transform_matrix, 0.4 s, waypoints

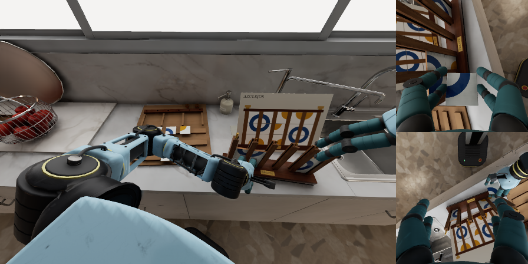R 380 -160 1306, 0 0 -100, 0 100 0, 112, tips 19 -66 131, 19 66 131, -19 66 131, -19 -66 131. L 394 -4 1063, 60 -22 -77, -80 -21 -57, 51, tips 18 33 131, 19 -33 131, -19 -36 131, -19 35 131. Base. Head 32 49. Camera 120 40 1531, 56 35 -75, 52 -85 0
right matrix: -1.000 0.000 -0.002 0.380 0.000 1.000 -0.001 -0.160 0.002 -0.001 -1.000 1.306; gripper: 0.112; thumb: 0.019 -0.066 0.131; index: 0.019 0.066 0.131; middle: -0.019 0.066 0.131; ring: -0.019 -0.066 0.131
left matrix: 0.034 -0.798 0.602 0.394 -0.953 -0.207 -0.222 -0.004 0.302 -0.566 -0.767 1.063; gripper: 0.051; thumb: 0.018 0.033 0.131; index: 0.019 -0.033 0.131; middle: -0.019 -0.036 0.131; ring: -0.019 0.035 0.131
base: 0.000 0.000 0.000
head: 0.550 0.849

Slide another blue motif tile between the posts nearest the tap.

right matrix: -1.000 0.000 -0.002 0.380 0.000 1.000 0.000 -0.160 0.002 0.000 -1.000 1.306
left matrix: -0.206 -0.373 0.905 0.463 -0.956 -0.119 -0.267 -0.121 0.208 -0.920 -0.332 1.130; index: 0.019 -0.034 0.131; middle: -0.019 -0.018 0.128; ring: -0.019 0.018 0.128
